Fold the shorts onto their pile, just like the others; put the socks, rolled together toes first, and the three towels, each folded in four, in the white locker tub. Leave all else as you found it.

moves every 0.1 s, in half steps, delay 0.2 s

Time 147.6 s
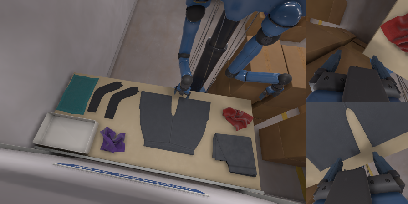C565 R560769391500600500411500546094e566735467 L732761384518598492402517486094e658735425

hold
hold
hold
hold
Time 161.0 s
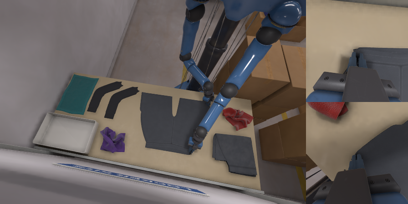C565 R625795381528592474432500427003e570735466 L574794283485589457405500532008e623703365

hold
L503506500
hold
L503508500
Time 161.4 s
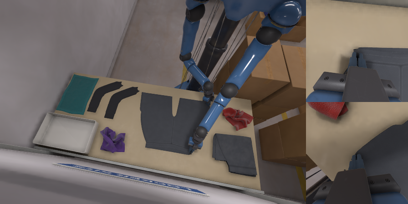C565 R625795381528592474432500427003e570735466 L574794283485589457405499532008e623703365

R498506501
hold
R500508500
hold
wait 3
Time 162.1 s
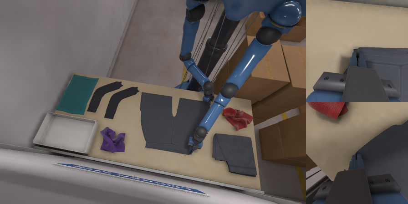C565 R625795381528592474432500427003e570735466 L574794283485589457405500532008e623703366

hold
hold
L503506500
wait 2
R498506501 L503508500
hold
R500508500
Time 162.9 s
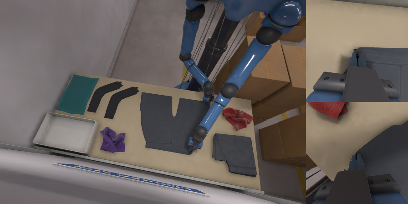C565 R625795381528592474432500427003e570735466 L574794283485589457405500532008e623704366

hold
L503506500
hold
hold
L503508500
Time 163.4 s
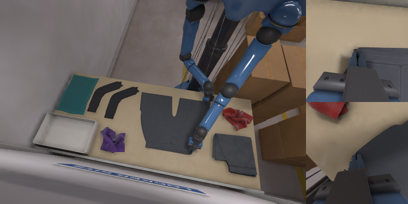C565 R625795381528592474432500427003e570735466 L574794283485589457405500532008e623704366

R498506501
hold
R500508500
hold
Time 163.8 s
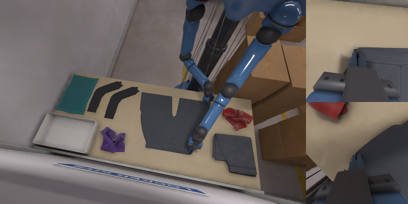C565 R625795381528592474432500427003e570735466 L574794283485589457405500532008e623703366

L503506500
hold
R498506501
L503508500
R500508500
L503506500
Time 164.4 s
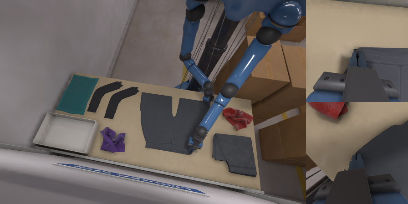C565 R625795381528592474432500427003e570735466 L574794283485589457405500532008e623704366

hold
R498506501
hold
R500508500
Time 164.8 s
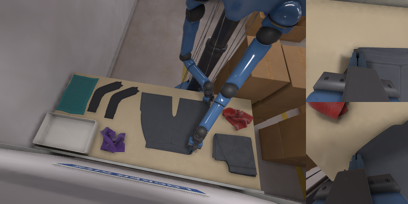C565 R625795381528592474432500427003e570735466 L574794283485589457405500532008e623704366

hold
R498506501
hold
L503508500
R500508500
L503506500
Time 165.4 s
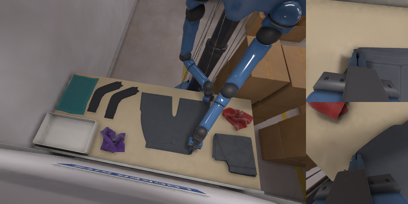C565 R625795381528592474432500427003e570735466 L574794283485589457405499532008e623703366

R498506501
hold
hold
R500508500
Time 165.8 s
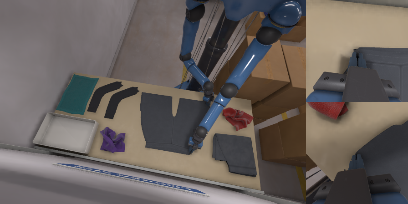C565 R625795381528592474432500427003e570735466 L574794283485589457405500532008e623704366

hold
R498506501
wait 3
R492494499502504499500 L503500500502500499500
R484480500503510498500 L503494500503500498500
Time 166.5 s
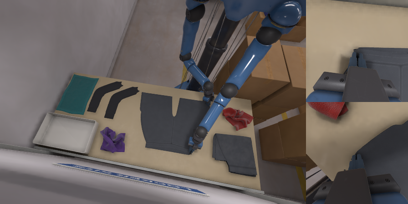C565 R625795381528592474432500427003e570735466 L574794283485589457405499532008e623704366

R482470499505512496500 L500486500
R479464499506514498500 L498480501502500499500
R474462500506514498500 L497478502502500499500
R473462501505516496500 L495476504503500498500
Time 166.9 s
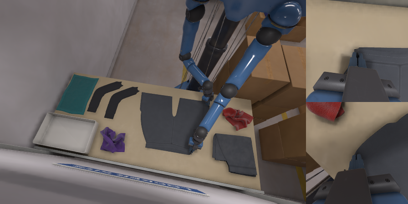C565 R621790381528593475427503432002e569735467 L574792284486590458405500532006e624706368

R470462501506518495500 L494476502
R467462500506520495500 L493476501
R466462501506522498500 L493476501
R464462503506524498500 L490476500500502500500
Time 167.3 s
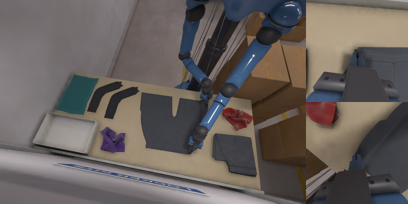C565 R616782381528593475420508441002e568735469 L573788284487591460405500532006e624707369

R462462504506524498500 L488476501
R462464504506522498500 L488476501500502500500
R462468504505520496500 L491478502
R462470504505520496500 L491480502500502500500
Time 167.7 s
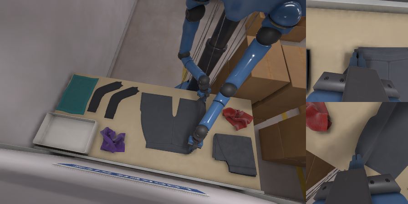C565 R607774381525593474411512456002e567735470 L571782284486591460406500533006e624708370

R464472506504520499500 L488482501
R467474506504518499500 L488482501
R468478505504516499500 L490482500500502500500
R471482505504514499500 L490486500
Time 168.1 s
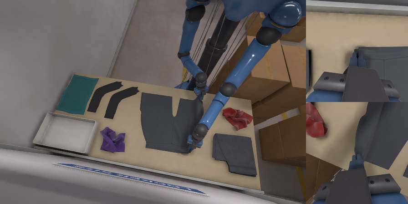C565 R599767382523594474405515471002e567735472 L569778285486591461406500535006e624708370

R482490504502508499500 L494492499
hold
hold
hold
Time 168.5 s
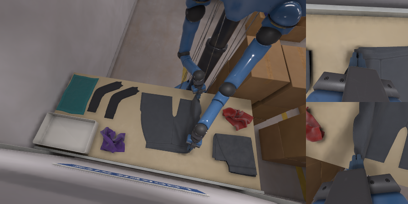C565 R593763383522594474403517481002e567735472 L567775285485591461407500535006e623707370

hold
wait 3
B500499500
B502492500
B506480500
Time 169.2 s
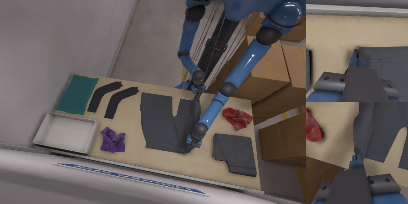C565 R593763383522594474403517481002e567735472 L567775285485591461407500535006e623707370

B510467500
L490500503 B513456500
B515448500
B517443500
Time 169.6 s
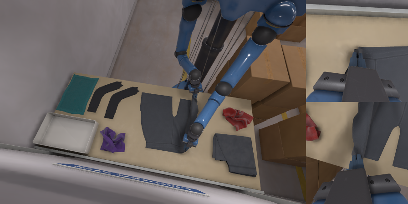C565 R584763385521594474403516481002e559735474 L557775286485591461407500536006e615707372

B518442500
B517442500
B516445500
B514451501
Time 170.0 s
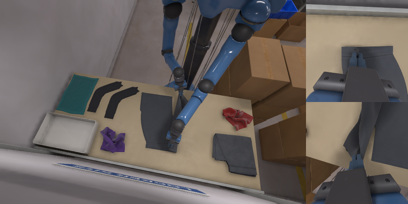C565 R556763390522594474403517481002e533735479 L529775292486591461407501535006e589707377

B512460500
B509469500
B506481500
B502493500
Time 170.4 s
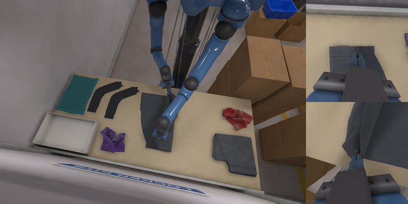C565 R534763395522594474403518481002e510735483 L508775296486591461406501535006e567707381

hold
hold
hold
hold
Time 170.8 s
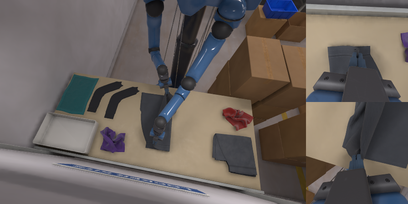C565 R532763395522594474403517481002e505735484 L505775296486591461406500535006e561707382

hold
hold
hold
hold
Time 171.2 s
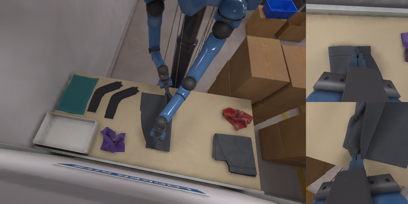C565 R532763395522594474403517481002e506735484 L505775296486591461406500535006e562708382

hold
hold
hold
hold
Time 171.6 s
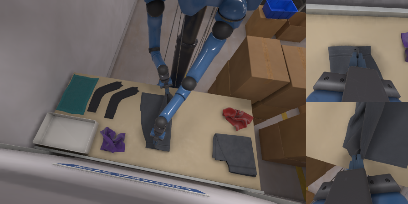C565 R532763395522594474403517481002e505735484 L506775296485591461406500535006e562707382

hold
hold
hold
R487500503501510502500 L498502501498500501500
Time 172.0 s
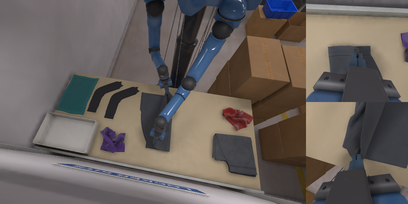C565 R532763395522594474403517481002e505735484 L505775296486591461406500535006e562708382

R472500504504520502500 L496506501
R465502504504524502500 L494508502496500501500
R462504504502526503500 L493506501
R461504505502528503500 L493508501497500502500
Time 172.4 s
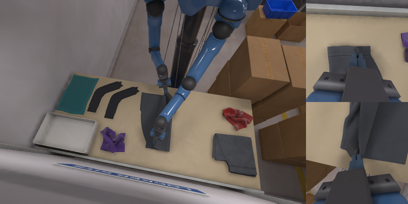C565 R528763395518595473402517491002e505735485 L505776296485590460406500535006e561708382

R460504504505530503500 L494508499495500504500
R458506505505532503500 L496510501494500502500
R455508505505532503500 L496512501496500501500
R454510506505534503500 L494512499496500501500
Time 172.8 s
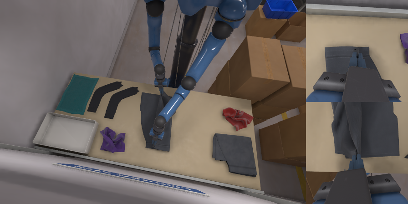C565 R519764396510596473402514513002e505735487 L503778297484589457406500535006e561708383

R455512505505534503500 L494510499495500504500
R452514504505534503500 L496512501497500502500
R452516504505534503500 L496512501496500501500
R452522504505532503500 L496512501496500501500
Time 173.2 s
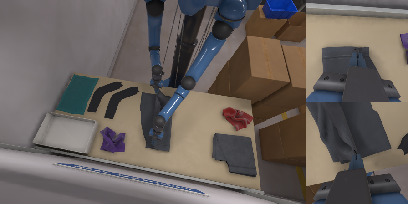C565 R509767397501597475408511538002e505735487 L502781297482587454406500535006e561708384

R452528504505532503500 L496514501496500501500
R454532503507532502500 L496512501496500501500
R457534503507530502500 L497512500497500502500
R460536504505530503500 L497514500497502502500
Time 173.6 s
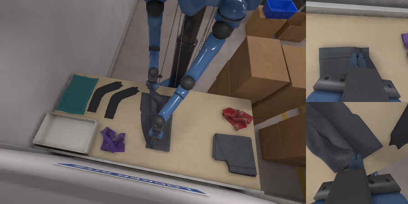C565 R498772398494598480421507561002e506735487 L501784297482585451406500535006e560708384

R465538504505528503500 L497512500496502501500
R471538505504526502500 L498510501496500501500
R477536503502522503500 L497510500
R480534503502518503500 L499510498497500502500
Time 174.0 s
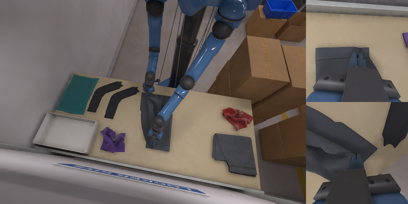C565 R490781399488598487436503577002e506735485 L501787297481584449407500536006e559707383

R484534502501516502500 L499508498496500501500
R487532503501514502500 L501510502
R490528503501512502500 L500508500498500501500
R496518501 L500506500498500501500
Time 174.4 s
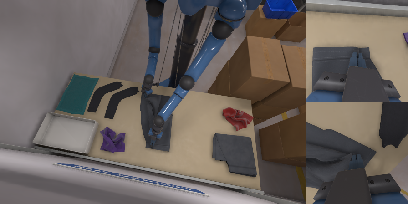C565 R485789399485598490448501585002e506735484 L500789297480582447406500535006e558706383

hold
R500500500
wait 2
R500500500500500500540 L502500499500500500540
R498500501500500500540 L500498500500500500540
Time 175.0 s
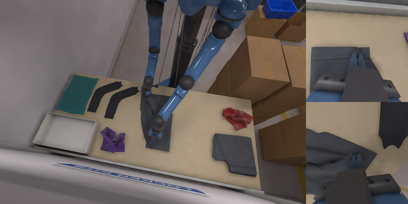C565 R484792399485598491451500587002e505735484 L500790297480582446406500535006e558705382

R498498501500500500540 L499498498500500500540
R500498500500500500540 L499500498500500500540
R501500502502500499540 L500500500500500500540
R500500500500500500540 L501500502500500500528
R500500500500500500529
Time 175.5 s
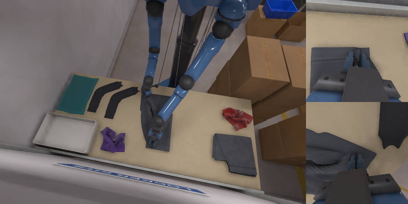C565 R484792400485598491451500587016e506735484 L500790296480582447406500535032e557705382

hold
hold
hold
hold
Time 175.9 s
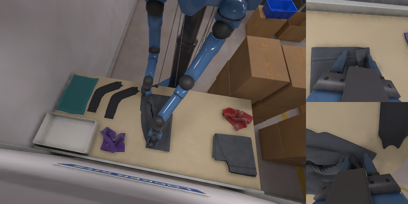C565 R484792400485599492451500587042e505735484 L500790296480582447406500535060e558705382

hold
R500498500 L500498500
L498498501
R500496503 L496496501
R497496505 L493494501
R495494507 L494494502
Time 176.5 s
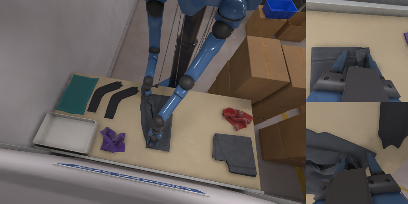C565 R484792400485599492451500587059e505735483 L500790297480582447406500535060e558705382

R497492505 L494494502
R497492505 L493492501
R497492505 L493490501
R497488505 L492486503
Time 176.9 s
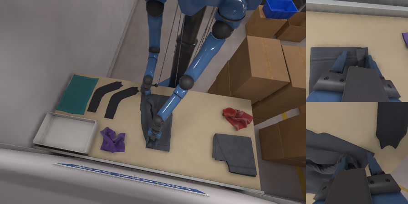C565 R483791401485599492451500587059e506735484 L499789297480582447406500535060e557705382

R498468504502492499500 L497470510506500498500
R501448502503482498500 L502450519512500496500
R503442500502476496500 L507446528513500495500
R503446500502474496500 L509450531515500493500
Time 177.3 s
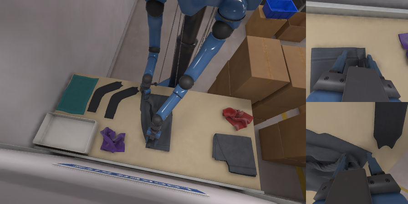C565 R483787402486599491449500586059e506735485 L497785298480583448406500535060e558707384

R500458500502472499500 L513462533513504495500
R496466498500470500500 L516470536511506494500
R492470496500470500500 L524476540511506494500
R489472493501468502500 L529476543509508495500
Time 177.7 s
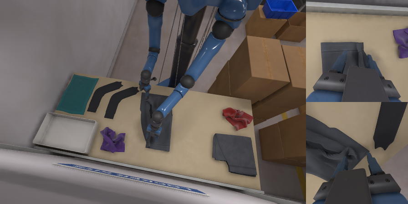C565 R483775402490599490433500574059e505735483 L499774304483589457407500537060e562713389

R487472493501466502500 L539478546509508495500
R481474492500466500500 L545478548511508494500
R476476488500466500500 L552480553511508494500
R473478488500466500500 L559484556511508494500
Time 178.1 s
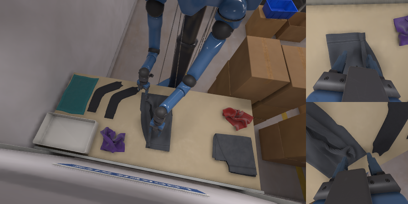C565 R481769401492599488416500555059e505735481 L506769314484592465409501542060e567719395

R470482485500466500500 L567486557511508494500
R469484486500466500500 L573486557509508493500
R466486486500468500500 L578488558511508494500
R463490486501470502500 L582492560511508494500
